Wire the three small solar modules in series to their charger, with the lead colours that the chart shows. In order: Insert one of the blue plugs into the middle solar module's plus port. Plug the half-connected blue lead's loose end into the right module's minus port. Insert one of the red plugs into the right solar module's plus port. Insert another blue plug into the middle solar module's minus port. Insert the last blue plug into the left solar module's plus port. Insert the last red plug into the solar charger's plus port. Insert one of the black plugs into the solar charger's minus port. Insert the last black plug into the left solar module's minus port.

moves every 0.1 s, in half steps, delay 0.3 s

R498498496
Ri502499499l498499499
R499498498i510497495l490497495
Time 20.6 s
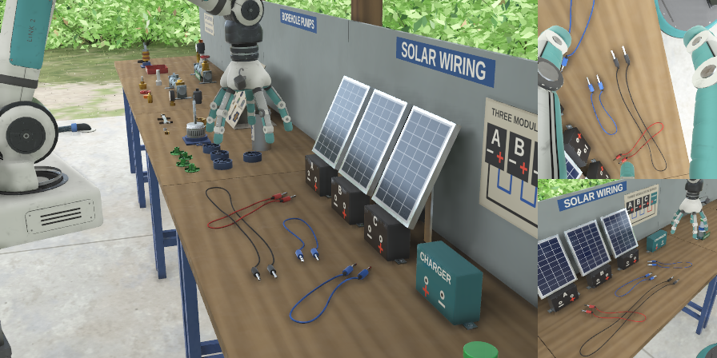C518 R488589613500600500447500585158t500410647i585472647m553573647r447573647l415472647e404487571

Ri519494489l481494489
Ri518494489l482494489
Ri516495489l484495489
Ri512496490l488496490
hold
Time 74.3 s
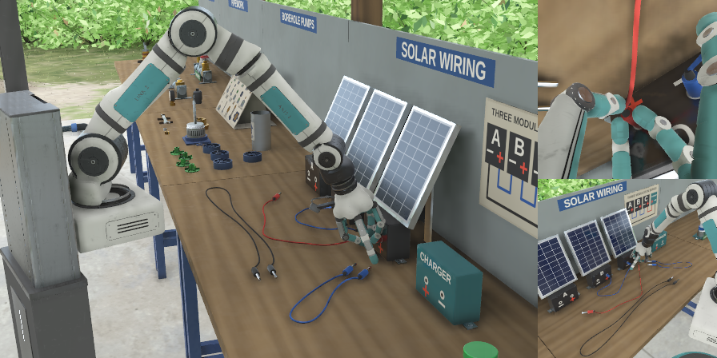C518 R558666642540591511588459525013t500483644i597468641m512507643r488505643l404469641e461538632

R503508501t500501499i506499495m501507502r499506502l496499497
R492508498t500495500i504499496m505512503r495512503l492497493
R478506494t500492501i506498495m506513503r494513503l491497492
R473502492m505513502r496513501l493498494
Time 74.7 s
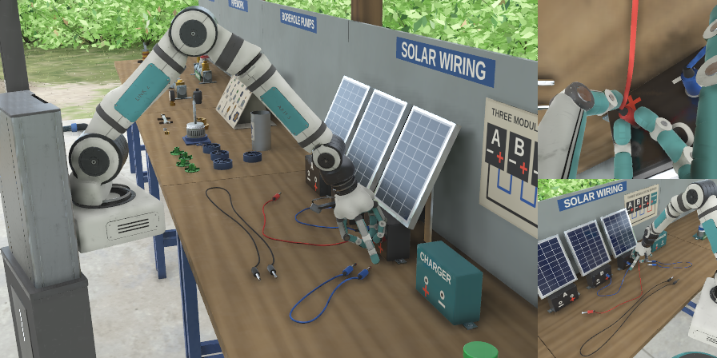C518 R559666642541590512587457524017t500479646i604466637m512508644r488508644l398467638e461538632

R478496494i505498496m502508501r499509500l493498494
R481494494t500499500i504499496m500503500r501504500
R480490493i504499496r501501500l497499497
R475482491500498504500t500499499r499500500
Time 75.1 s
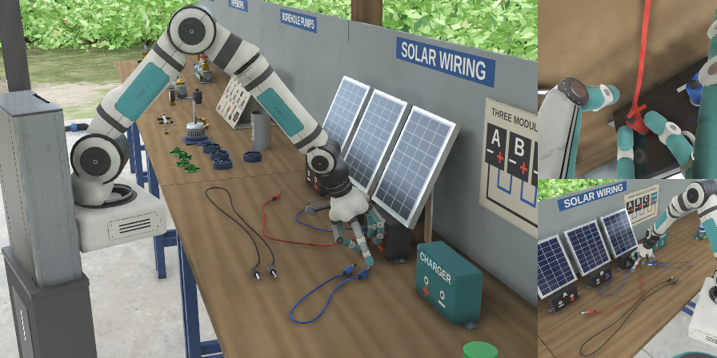C518 R555667641541590511587457525039t500472647i608465633m517522646r483521646l392465633e459537631

R466474489497492511500t500499500r499500500
R460468481493482520500t500497500m501502500r498502500l498499498
R451462470489472526500l497499497
R452460458487466530500t500497500m502502500
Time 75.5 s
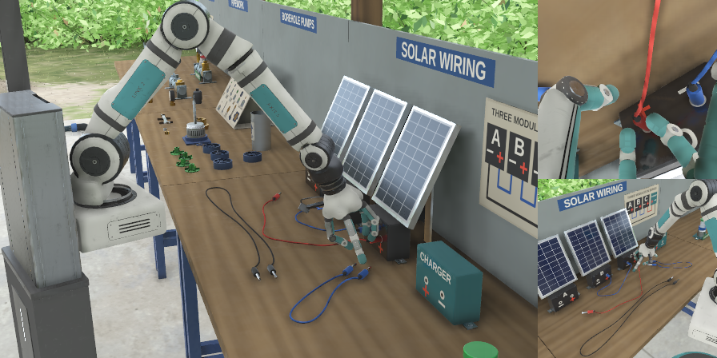C518 R550665639539591512588459526041t500472646i612464630m517523647r483523646l389464631e456534631

R460466449485460531500l499499499
R475476443483454528500m501501500l499499499
R489486438481450524500
R500492441484452520500l499500499
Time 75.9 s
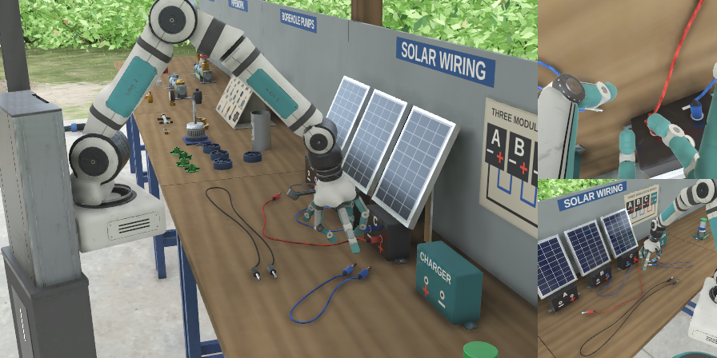C518 R540658632519598510586479547046t500469647i613463629m518525647r482525646l388464630e451531628

R503496448485458515500
R502496458487466509500
R500496470490476508500
R500496484493486504500
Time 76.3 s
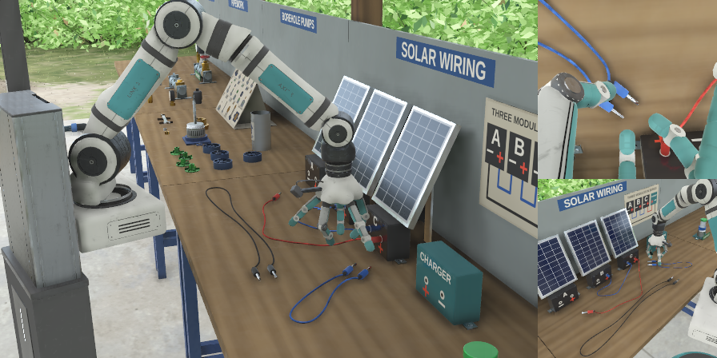C518 R538655620501600501566499575047t500468647i613463629m519526647r481525646l387463629e454533626

R501498493
hold
hold
R497510499
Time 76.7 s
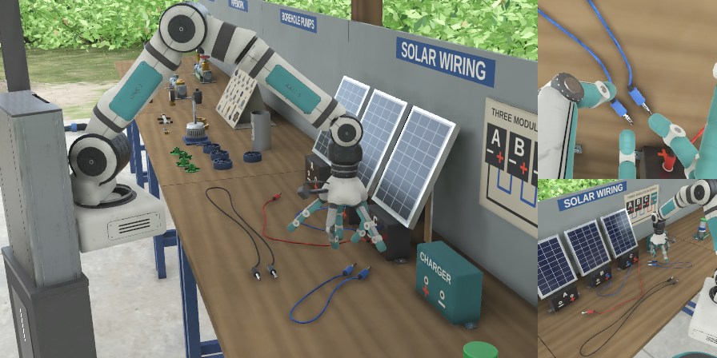C518 R539655614496600495553506584047t500468647i613463629m519526647r481525646l387463629e457535625

R496526497
R495546496
R497558495t500502500m499499500r501499500
R496564493500498500500t500504499i499500501m498498499r502498499l501500501
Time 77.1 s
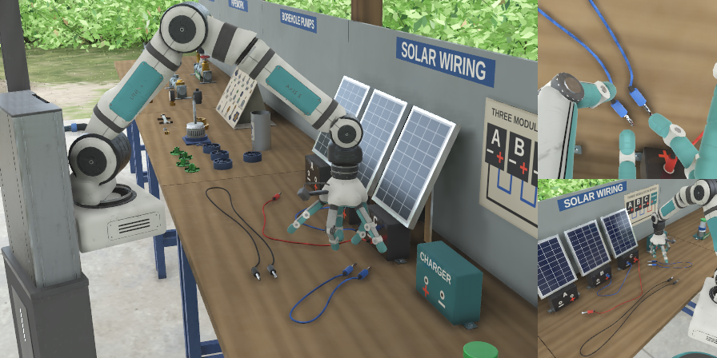C518 R539656614496600494553507584047t500468647i613463629m519526647r481525646l387463629e457535625

R497560495t500501500i500499500m499499500r501499500l500501500
R498546496i500499500l500501500
R497530499t500503499i498501502m498498499r501498499l501500501
R497516499t500501500i500501500m500499500r500500501l499499498
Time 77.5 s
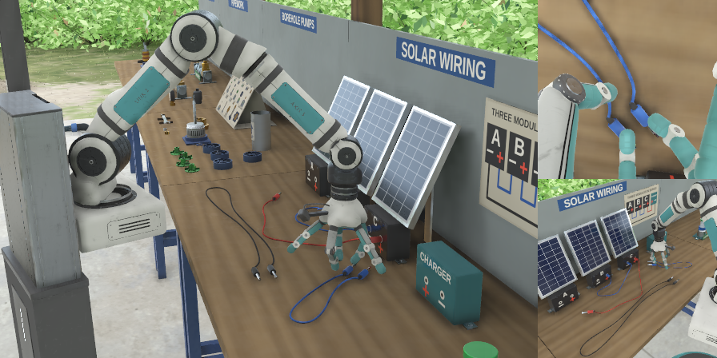C518 R538669613496600494553507585044t500470646i613463629m518525646r482524646l387463629e462540624

Rt500504500m498497500r502497500
R498502501t500503501m498497501
Rt500504500r502497500
Rt500505500m497497500r502497500
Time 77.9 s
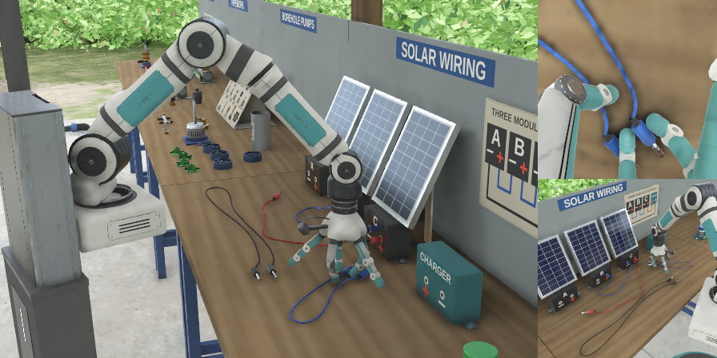C518 R538675613496600494553507585041t500472646i612464630m517523646r483523646l390464631e466543623

Rm497496500r503497500
R498502496498500501500r503497500
Rt500501499i499500501m499499499r501499499l496499497
Rt500504497i496501504m498497498r502497498l499500499
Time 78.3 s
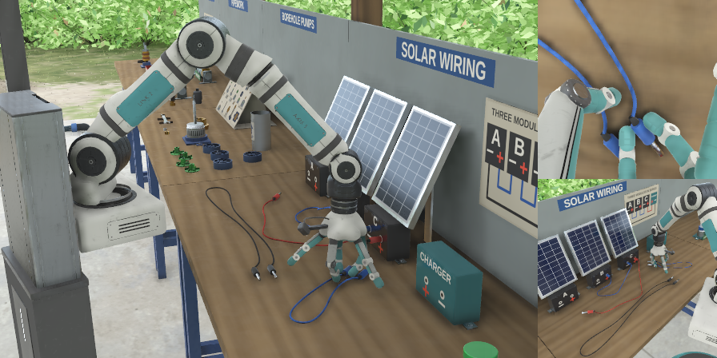C518 R538675613497600495553506585033t500477646i613464629m515520646r485520646l391465633e466543623

Rt500505497i494502505m497497498r503497498l504501503
R497500499t500501499i494502505m499500499r501500499l506502505
R497496499i494502505m498500500r501500500l506502505
R497486499i494502505l506502504
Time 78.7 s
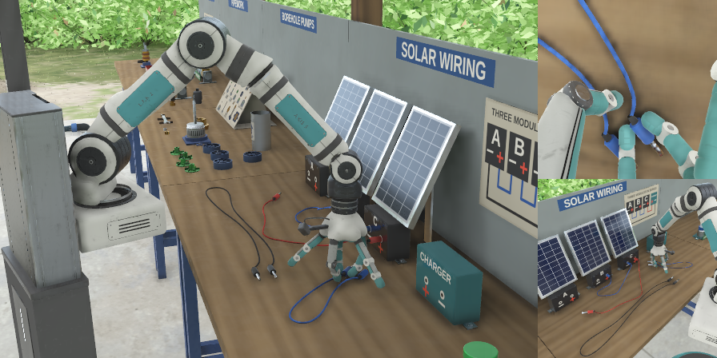C518 R538675613496600494553507585027t500480645i611464631m514518645r486518645l390464632e466543623

R498474501i494502505l504501503
R498460501
R498448501l503501502
R497450499i499500500l502501501
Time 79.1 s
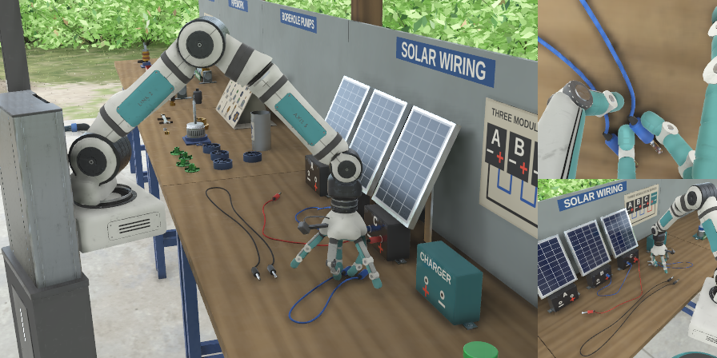C518 R538674613496600494553507585027t500480644i604466637m514518646r486518645l398467638e466543623

R497462499i501500499l501500500
R497478499i500500499l501500500
Ri498501501l502501501
Ri497501502
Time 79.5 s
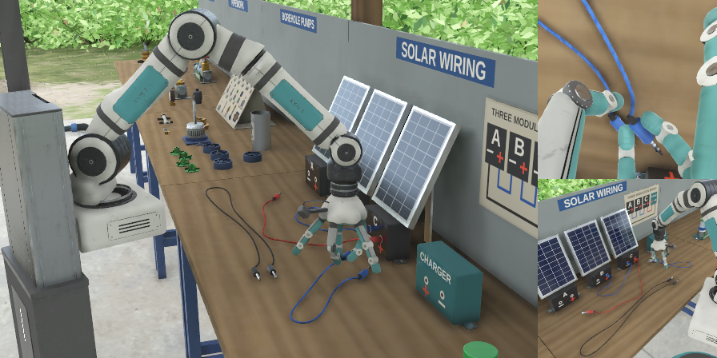C518 R538664613496600494553507585027t500480644i600468639m514518646r486518646l401468640e461539624

hold
Ri498500501
R498498501
R493498513500504500500
R487498530500508500500
R478498551502510499500
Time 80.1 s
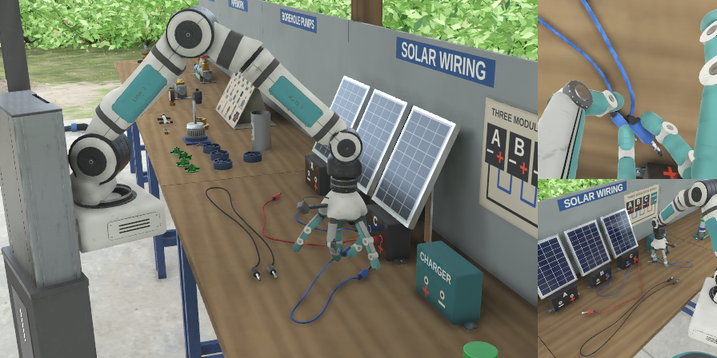C518 R538663613496600494553507585027t500480644i598468640m514518646r486518646l402468641e460538624

R468498570502514499500
R460498586502518499500
R459498596502522499500
R457498601502522499500
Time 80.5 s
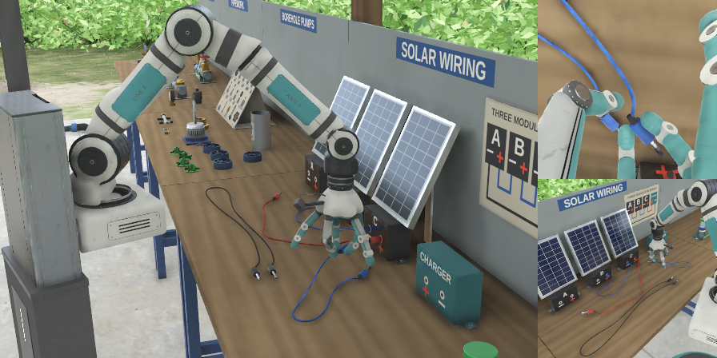C518 R536663619496600494557507582027t500480644i597468641m514518646r486518646l402468641e459536626

R457498601504522498500
R457498601504522498500
R456498599502522499500
R456500599502522499500
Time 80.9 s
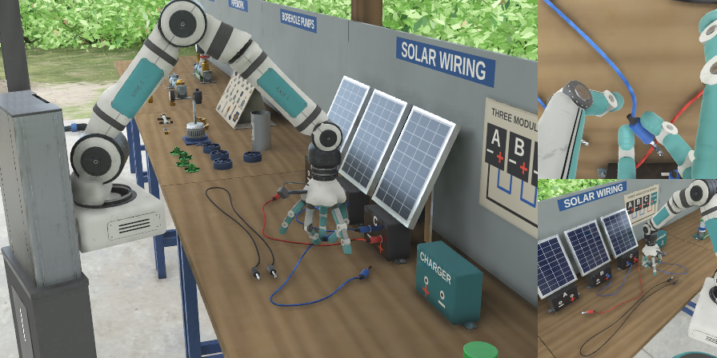C518 R528663639496600496568506573027t500480644i597468641m514518646r486518646l402468641e454533634

R459498600504522498500
R458498598504522498500
R458498598504522498500
R458500598502522499500
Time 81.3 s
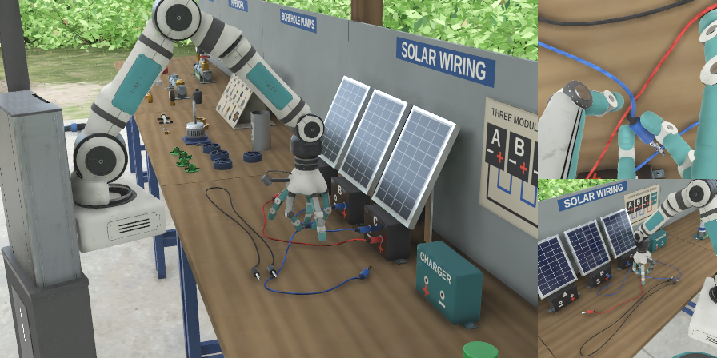C518 R520663658497600497578505562027t500480644i597468641m514518646r485518646l402468641e449530642

R461500599502522499500
R464500597502520499500
R470502592504518498500
R480504584504518498500
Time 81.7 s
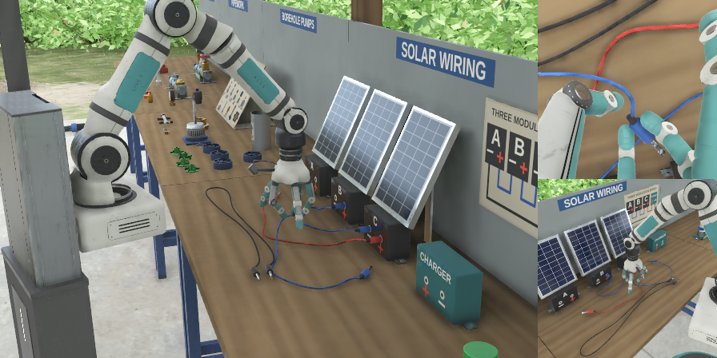C518 R511663679498600499587502548027t500480644i597468641m514517646r485518646l402468641e445530650

R490506578502516499500
R509510566502512499500
R523514551502510499500
R528514535
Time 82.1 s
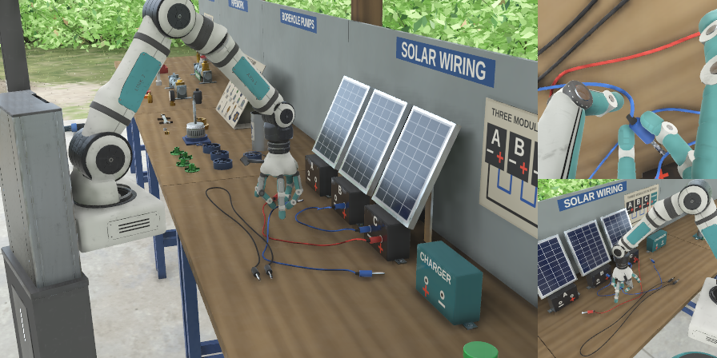C518 R504664702499600499594501533027t500480644i597468641m514517646r485518646l402469641e443532658

R524510523502502499500
R513504511502502499500
R503500501
hold
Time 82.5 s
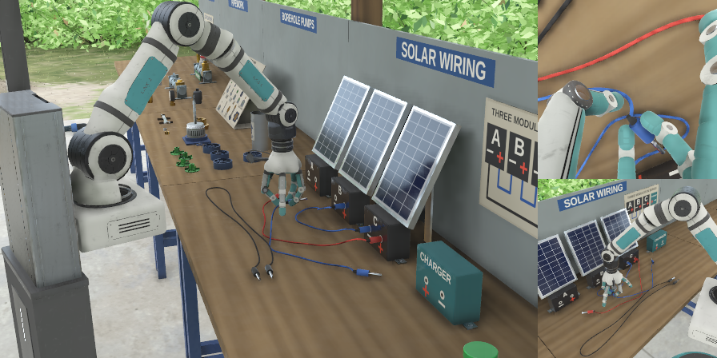C518 R507667714500600499596500526027t500480644i597468641m514517646r485518646l402469641e447537665

hold
hold
hold
R501498497
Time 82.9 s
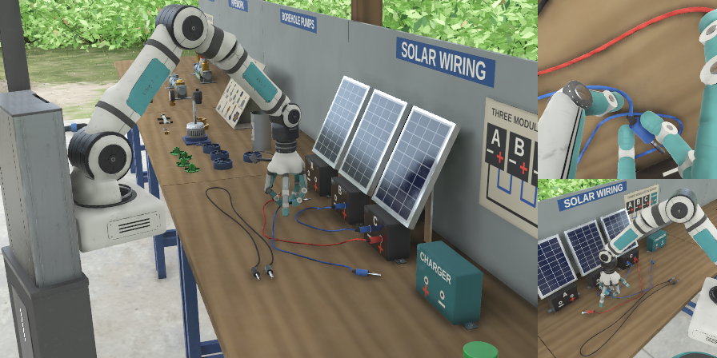C518 R509668716500600500597500525027t500480644i597468641m514517646r485518646l402469641e449539667

R502498495
hold
hold
hold
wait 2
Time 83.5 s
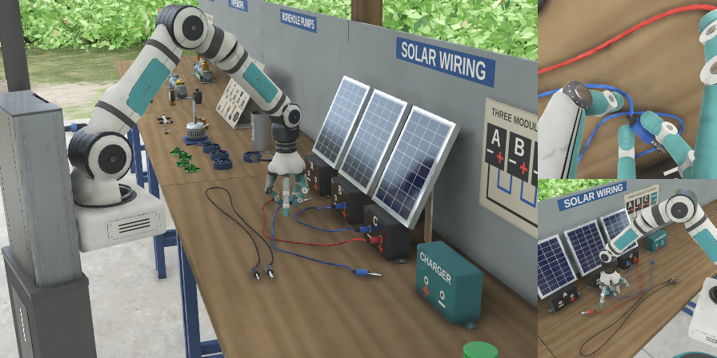C518 R509668716500600500597500525027t500480644i597468641m514517646r485518646l402469641e449539666

R499498498
R505498497
R518498495
R532496492500502500500
R548496492500504500500
R554498495500504500500
R550498500
R540498503500502500500
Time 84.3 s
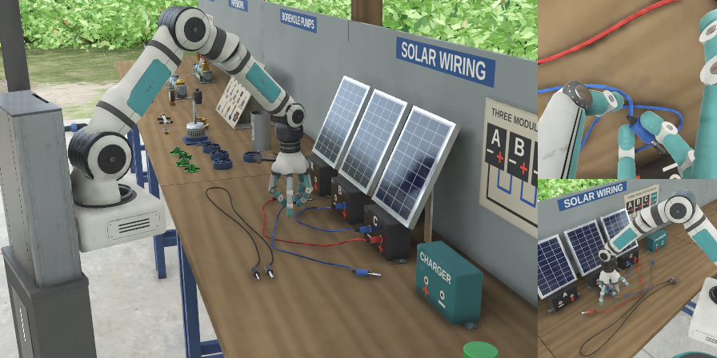C518 R513667715500600500597500525027t500480644i597468641m514517646r485518646l402469641e450540666

R531496503
R523498504
R518498504
R514496501502498495500
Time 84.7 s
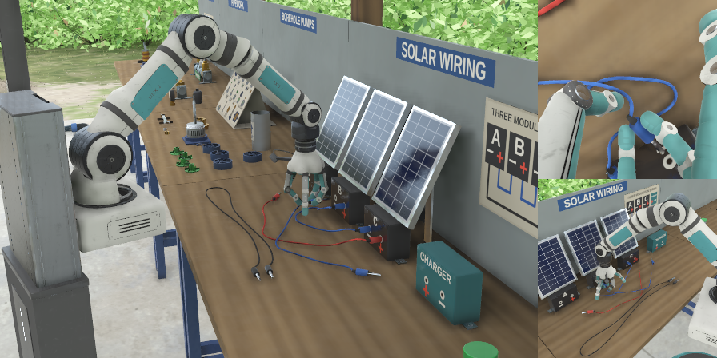C518 R524667715500600500597500523027t500480644i597468641m514517646r485518646l402469641e456545667

R509494500505494484500
R502494499507494476500
R496498497509496470500
R496500497508498473500
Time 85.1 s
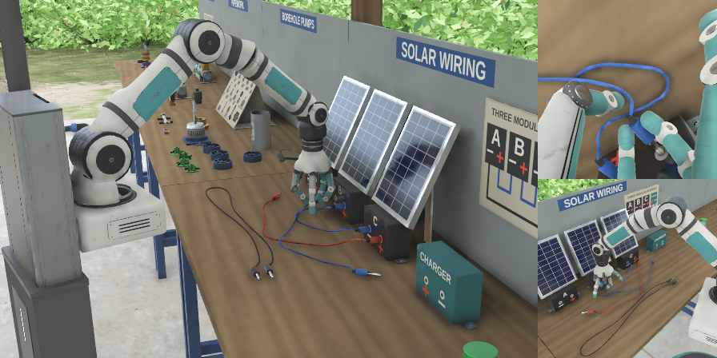C518 R528667716501600500597499523027t500480644i597468641m514517646r485518646l402469641e458547668

hold
R501500497502500495500
hold
R498498496500500500500
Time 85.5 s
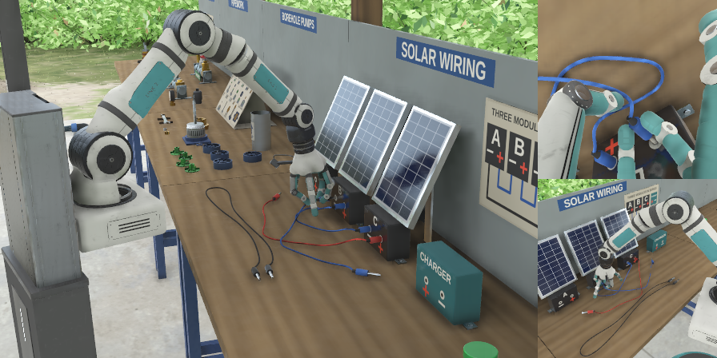C518 R529667717518598505595482526027t500480644i597468641m514517646r485518646l402469641e452541666

hold
hold
R502498499t500504499m497497498r504497498
R504498500501500497500t500508497i498501501m495494497r506494497l502500501
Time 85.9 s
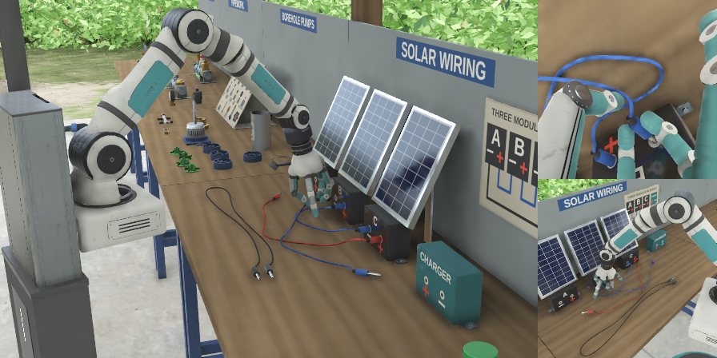C518 R529667717522597506594477526027t500480644i597468641m514517645r485518646l402469641e452541666

R509498500t500508496i496502502m494494496r506494496l505501503
R512496500501500497500t500506497i495502503m494494496r506494496l506502503
R513496499501500497500t500504499i495502503m494496497r506496497l506502503
R514494501503500496500i496501502
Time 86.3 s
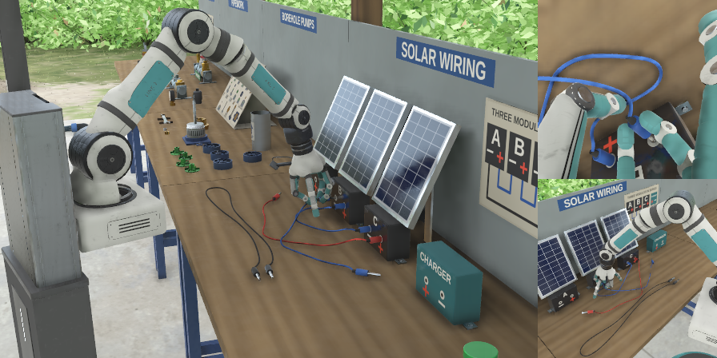C518 R529667717523597506594476526020t500485643i596469641m513515645r486515645l403469641e452541666

R513498502i497501502
R512502500501500497500t500504498m494499498r507499498l502501501
R512504500501500497500
Rt500506497i499500500m494499499
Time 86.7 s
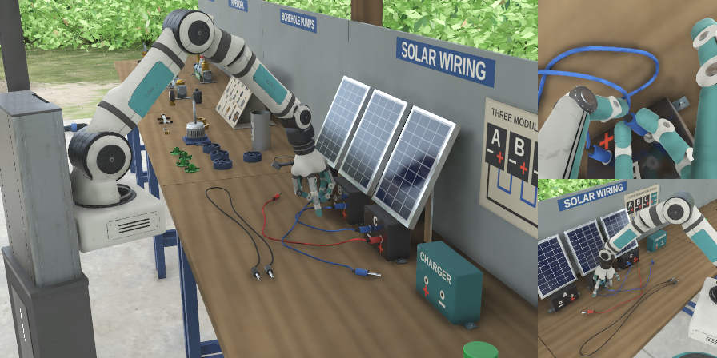C518 R532667717524597507593475526014t500487643i591471644m512510643r487510643l409470644e453542666

R507496501501500497500i499500500
R506494499r507500499
hold
Rt500506497m494498498
